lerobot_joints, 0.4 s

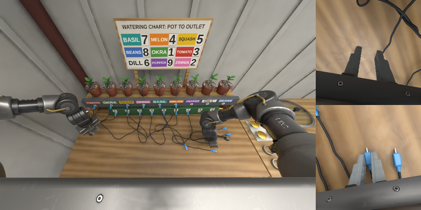R joints 70 29 -131 94 -71 -28 83, 372 -403 19, -6 -48 -87, -99 14 0, 12. L joints 83 57 -116 112 -62 -21 13, 417 408 132, 7 8 -99, 78 -63 0, 27. Torso joints 911. Base. Head 0 52. Camera 125 0 780, 62 0 -79, 0 -100 0
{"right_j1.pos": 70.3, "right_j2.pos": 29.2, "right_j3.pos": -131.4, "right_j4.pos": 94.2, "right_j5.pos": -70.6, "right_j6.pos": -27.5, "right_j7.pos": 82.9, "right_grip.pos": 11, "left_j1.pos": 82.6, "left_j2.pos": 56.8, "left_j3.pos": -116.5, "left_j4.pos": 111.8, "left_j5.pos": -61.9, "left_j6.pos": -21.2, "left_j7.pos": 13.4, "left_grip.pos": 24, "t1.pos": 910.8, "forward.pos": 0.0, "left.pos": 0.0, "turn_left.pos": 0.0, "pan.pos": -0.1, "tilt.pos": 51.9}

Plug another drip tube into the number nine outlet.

{"right_j1.pos": 71.2, "right_j2.pos": 30.0, "right_j3.pos": -131.1, "right_j4.pos": 95.7, "right_j5.pos": -70.9, "right_j6.pos": -27.5, "right_j7.pos": 83.1, "right_grip.pos": 0, "left_j1.pos": 82.6, "left_j2.pos": 56.8, "left_j3.pos": -116.5, "left_j4.pos": 111.8, "left_j5.pos": -61.9, "left_j6.pos": -21.3, "left_j7.pos": 13.4, "left_grip.pos": 24, "t1.pos": 910.8, "forward.pos": 0.0, "left.pos": 0.0, "turn_left.pos": 0.0, "pan.pos": -0.1, "tilt.pos": 51.9}
